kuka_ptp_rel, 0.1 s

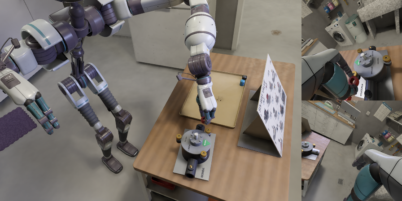R joints 103 94 -42 126 -88 88 -146, 496 -455 1293, 0 0 -100, 100 0 0, 119, tips 21 -14 152, 30 130 154, 6 130 155. L joints 128 39 -119 101 72 -36 40, 779 82 954, 0 1 -100, -83 56 1, 12, tips 22 -36 153, 23 -81 155, 8 -55 79. Torso joints 464. Base. Camera 1124 -569 1795, -52 49 -69, 76 64 -12

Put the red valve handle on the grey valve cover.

R: PTP_REL {A1 0.12, A2 -0.16, A3 0.17, A4 -0.05, A5 0.01, A6 0.24, A7 0.05}
L: PTP_REL {A1 -0.65, A2 -0.24, A3 1.46, A4 -1.59, A5 7.41, A6 0.36, A7 -11.42}
L: GRIP(0.0)
SET_torso({t1 -0.9})
